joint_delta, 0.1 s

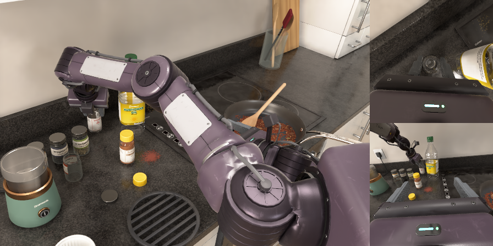R joints 67 9 -96 113 23 -55 -123, 426 251 1103, 67 73 -14, 74 -68 0, 110. L joints 104 29 126 38 58 13 19, 645 620 987, 50 4 -87, 8 -100 0, 41. Torso joints 736. Camera -252 350 1600, 82 -2 -57, 3 -100 8

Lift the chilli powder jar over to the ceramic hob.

R500501499502501500499500 L556447447611529469465490
